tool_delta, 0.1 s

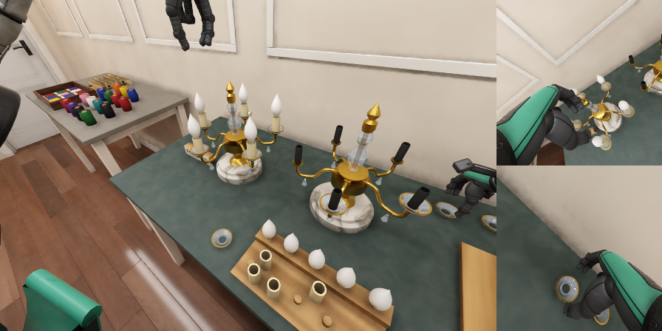R 557 469 363, 0 100 1, 47 -1 88, 71, tips 15 4 124, 23 90 125, 6 90 125, -10 40 66, -22 39 60. L -112 57 474, 0 100 -1, -57 -1 -82, 40, tips 15 -19 124, 24 -74 126, 6 -75 126, -10 -40 66, -21 -39 59. Base. Head 23 32. Camera 520, -4 64 77, 100 6 0

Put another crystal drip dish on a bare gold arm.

R501500506500500500496t500503500i500498500m500497500r500500500l500500500 L500500500500500500499t501500500i499500500m500500500r500500500l500501499 B500500500
